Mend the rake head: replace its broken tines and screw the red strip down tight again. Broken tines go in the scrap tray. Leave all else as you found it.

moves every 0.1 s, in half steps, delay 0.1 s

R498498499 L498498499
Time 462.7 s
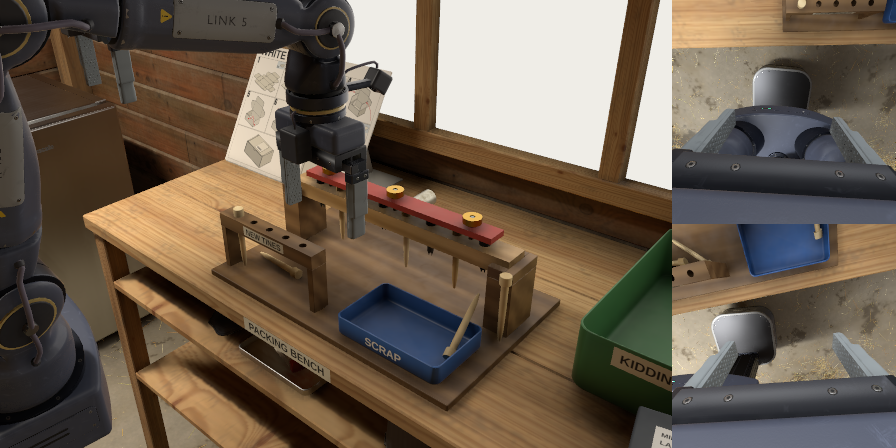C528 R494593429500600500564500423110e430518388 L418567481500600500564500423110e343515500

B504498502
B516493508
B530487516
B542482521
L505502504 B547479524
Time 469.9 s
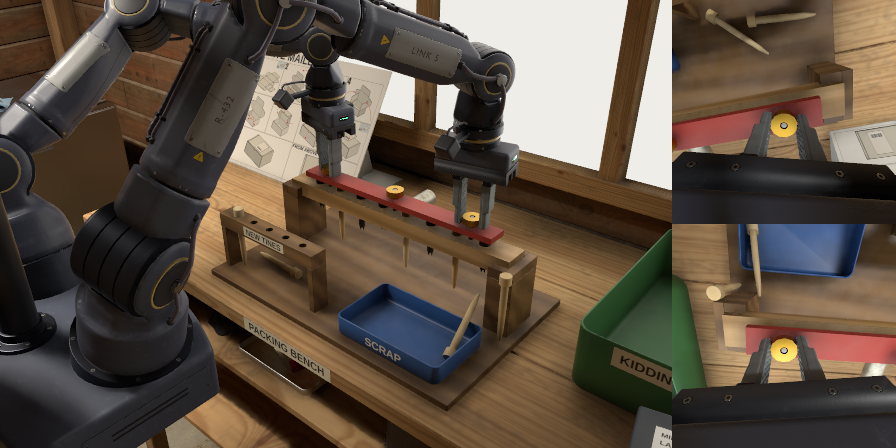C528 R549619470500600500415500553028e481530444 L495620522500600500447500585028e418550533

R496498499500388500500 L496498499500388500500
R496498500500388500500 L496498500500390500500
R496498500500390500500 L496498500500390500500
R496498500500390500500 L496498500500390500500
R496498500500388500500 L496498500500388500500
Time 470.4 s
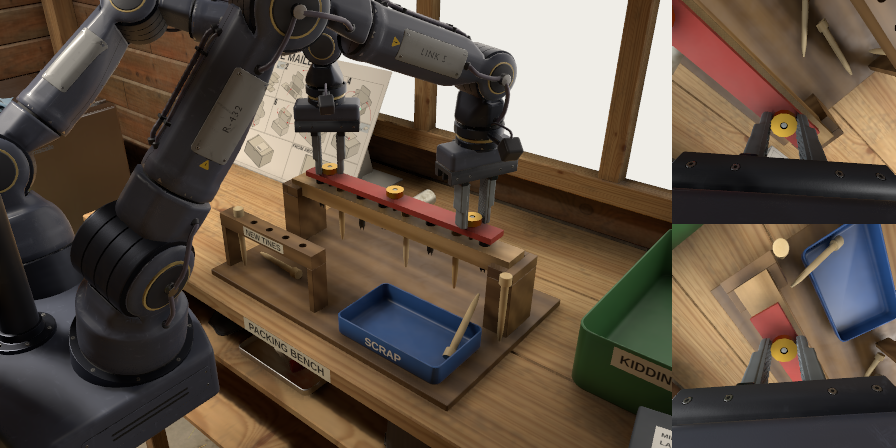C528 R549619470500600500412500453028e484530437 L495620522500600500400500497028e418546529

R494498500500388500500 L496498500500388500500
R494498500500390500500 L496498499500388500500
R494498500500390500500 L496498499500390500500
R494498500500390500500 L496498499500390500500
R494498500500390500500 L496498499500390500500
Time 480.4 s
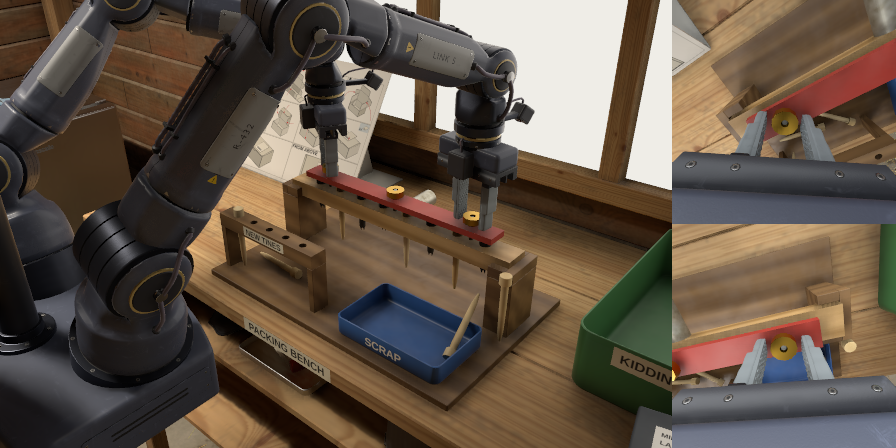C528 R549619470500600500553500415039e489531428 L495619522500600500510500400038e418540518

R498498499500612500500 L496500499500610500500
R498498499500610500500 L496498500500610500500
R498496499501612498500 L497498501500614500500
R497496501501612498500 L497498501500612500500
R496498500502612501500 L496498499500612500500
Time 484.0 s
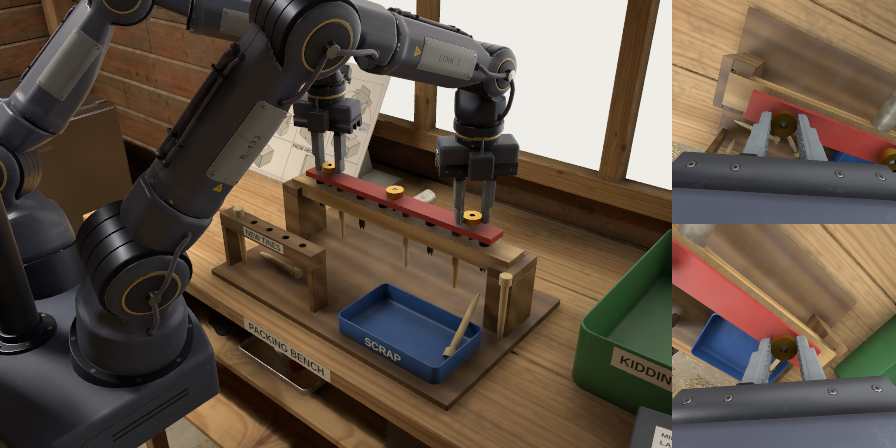C528 R549619470500600500598500520029e492533422 L495619522501600500597500474028e420537510

R497498497499388497500 L496498499499386502500
R499498497499388497500 L496498499499386502500
R498498499500388500500 L496498499500386500500
R498498499500388500511 L496498499500388500511
R498498499501388498500 L496498499500390500500e508502479
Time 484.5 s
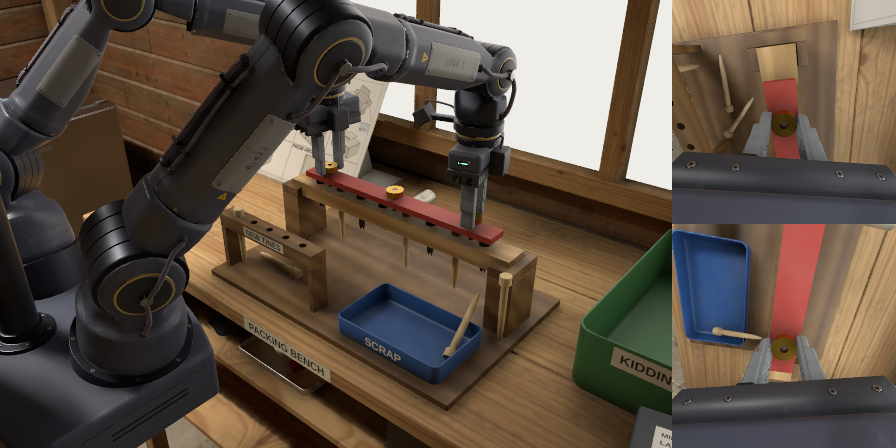C528 R549619470500600500541500591029e494535419 L495619522500600500577500564028e422537504

R498498499501394498500 L496498499500396500500
R498498499501436498500 L496498499500434500500
R496498500500484500500 L496498499500484500500
R496498500500544500500 L496498500500544500500
R497498501500590500500 L497498501500590500500
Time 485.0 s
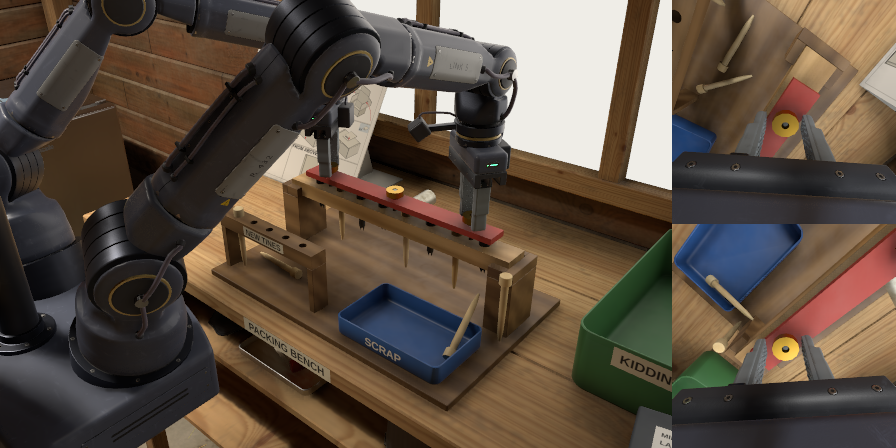C528 R549619470500600500487500599040e496536416 L495619522500600500532500595039e423537499

R497498501500610500500 L497498501500610500500
R497498501500610500500 L497498501501610498500
R496498499500610500500 L497498501501610498500
R496496500500610500500 L496498499500610500500
R497498501500612500500 L496498499500612500500
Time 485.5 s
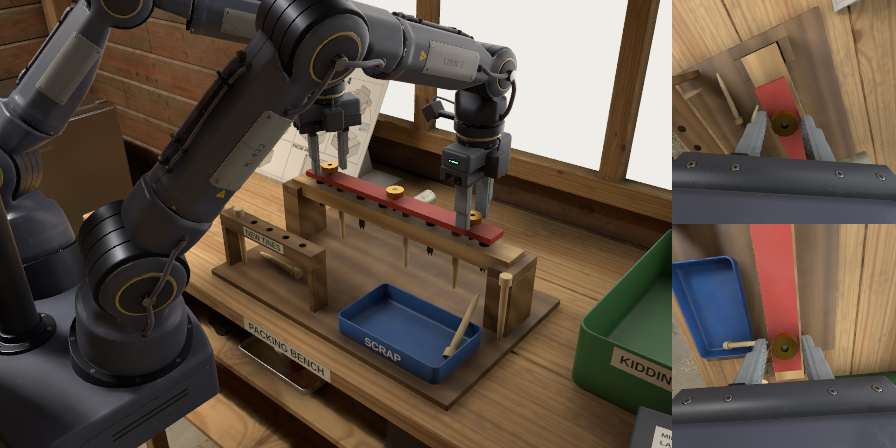C528 R549619470500600500584500554040e493534421 L495619522500600500599500511039e420537508

R498498499500610500500 L497498501500610500500
R496498499500610500500 L497500501500610500500
R496498499500612500500 L496500499500612500500
R497498501500612500500 L496498499500612500500
R497498501500612500500 L497498501500612500500
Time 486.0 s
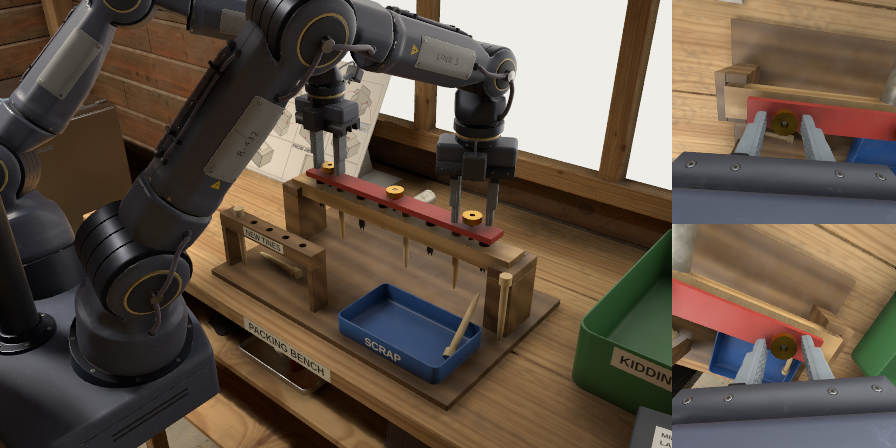C528 R549619470500600500593500463040e491532425 L495619522500600500567500425039e419538514

R497498501500610500500 L497500501500610500500
R498498499502612501500 L496500499500612500500
R496498499502610501500 L496498499501608498500
R496498499500610500500 L498498499501610498500
R496498500500612500500 L497498501500612500500
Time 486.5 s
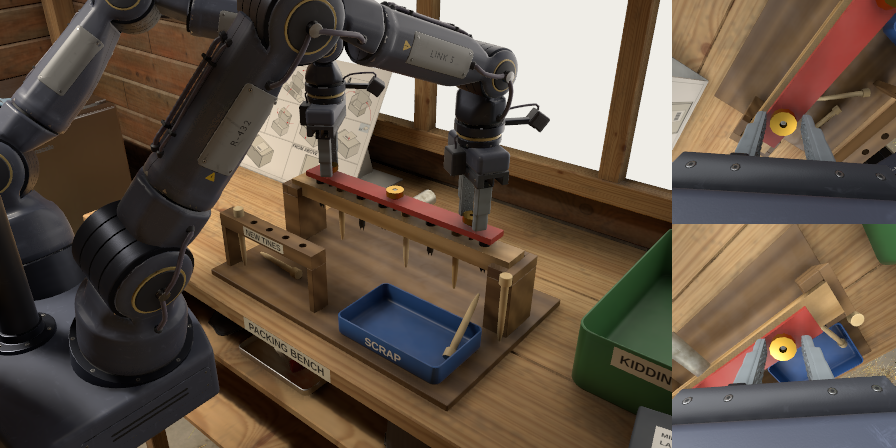C528 R549619470500600500513500401040e488530429 L495619522500600500468500405039e418541520

R497498501500610500500 L497498501500610500500
R498498499500612500500 L496498499500612500500
R498496499500612500500 L496500499500612500500
R496498499500610500500 L498500499501610498500e499520525
R496498500500612500500 L497498501501612498500
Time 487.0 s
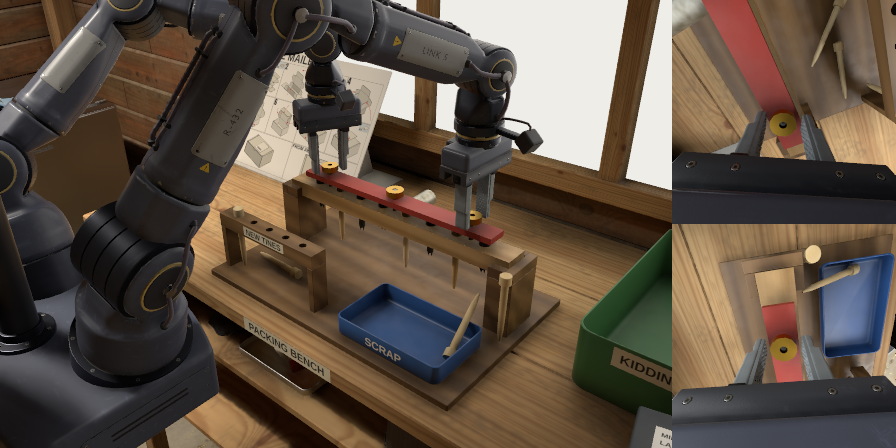C528 R549618470500600500420500440040e485530435 L495619522500600500402500482039e418544526

R497498501500608500500 L496498500500610500500
R498496499500610500482 L496498499500610500482
R498498499500610500500 L497500501500608500500
R496498499500604500477 L498498499501604498477
R496498499501564498500 L497498501501564498500
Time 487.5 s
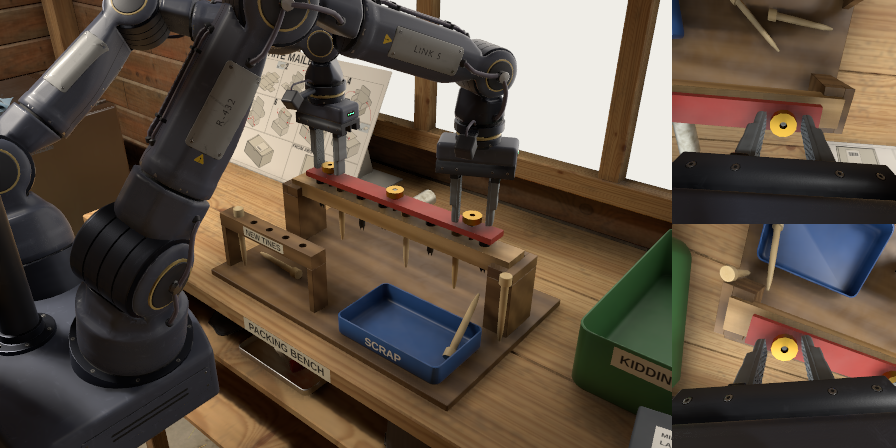C528 R549618470500600500412500547031e481530444 L495619522500600500442500581028e417550533

hold
R498498499 L496498500500504500500
R498498499500500500500
hold
hold
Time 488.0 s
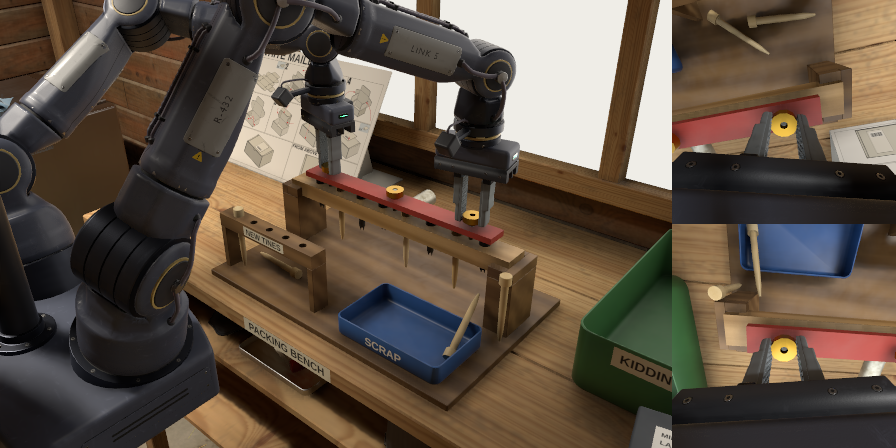C528 R549618470500600500417500556027e480530445 L495619522500600500451500587027e417550533

R498498499500452500500 L496498500500452500500
R498498499501406498500 L496498500500404500500
R498498499501390498500 L496498500500388500500
R498498499500388500500 L496498500500386500500e503490486
R498498499500388500500 L496498500500386500500
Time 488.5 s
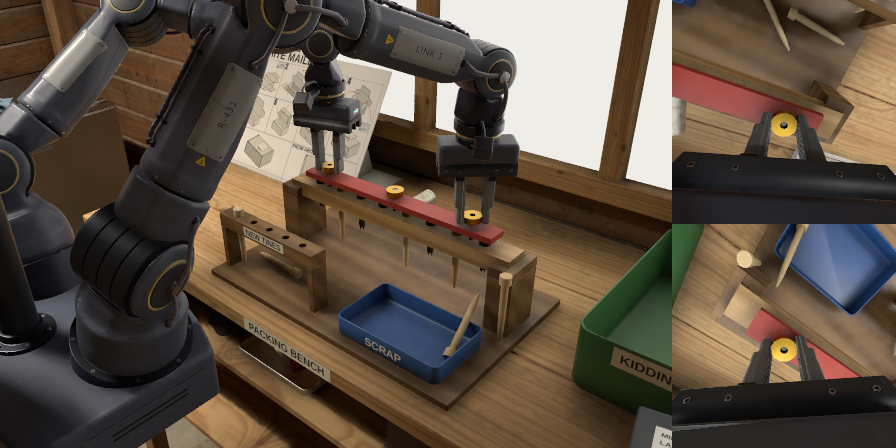C528 R549618470500600500400500493027e482530441 L495619522500600500408500538027e417547530

R496498500501390498500 L496498500500388500500
R496498500501388498500 L496498500500388500500
R496498500500386500500 L496498500498386499500
R496498500500390500500 L496498500498388499500
R496498499501390498500 L496498500498388499500
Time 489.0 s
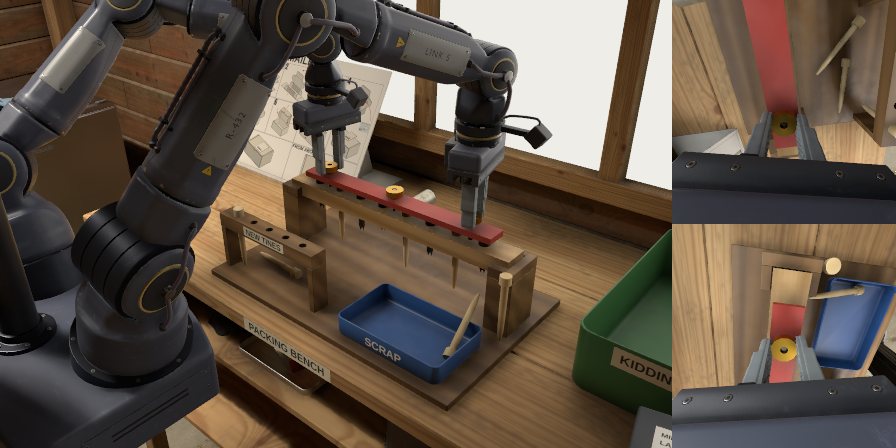C528 R549618470500600500457500410027e486530434 L495619522500600500421500438027e417544525

R496498499501388498500 L496498499500388500500
R496498499500388500500 L496498500499388502500
R496498499500388500500 L496498500497388501500
R494498498500390500500 L496498500498390499500
R495498496501390498500 L496498499500388500500
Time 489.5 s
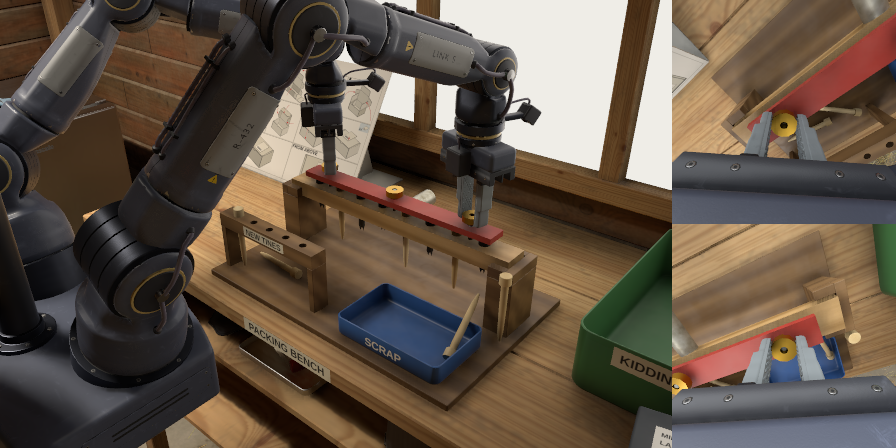C528 R549618470500600500558500419027e489531429 L495618522500600500516500401027e418540519

R495498496500390500500 L496498499500388500500
R497498497500390500500 L496498499498390499500
R497498497500388500500 L496498499497390501500
R498498495500388500500 L496498499498388499500
R498498495500388500500 L496498499498386499500
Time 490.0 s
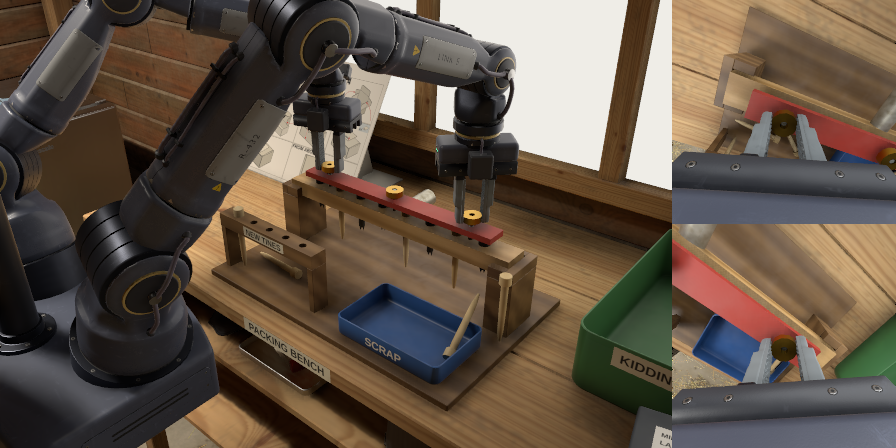C528 R549618470500600500600500510027e491532424 L495618522500600500593500464027e420538511

R498498495500388500500 L496498499500388500500
R500498496500388500500 L496498499500390500500e507500481
R500498496501390498500 L496498499498390499500
R499498497501390498512 L496498499500388500512
R499498497501390498500 L496498499500390500500
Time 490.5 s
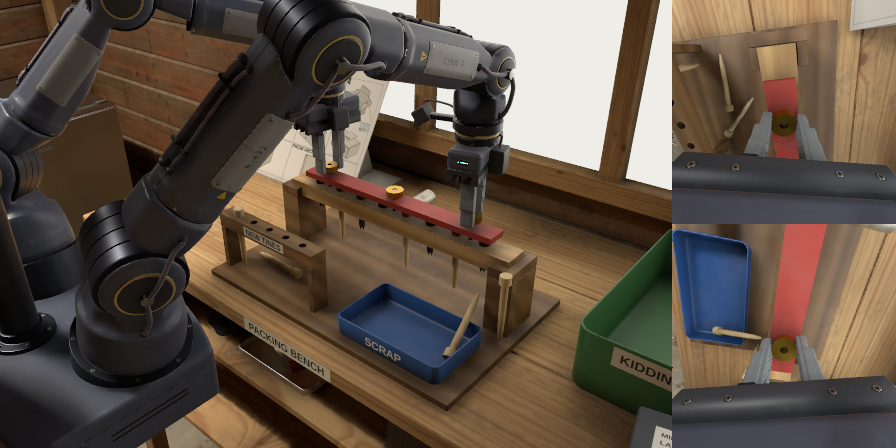C528 R549618470500600500539500592027e494534419 L495618522500600500576500565027e421537505

R501498498501398498500 L496498499500398500500
R501498498500436500500 L496498499500434500500
R498498499500486500500 L496498500500486500500
R495498502500546500500 L497498501500548500500
R495498502500594500500 L497498501500596500500
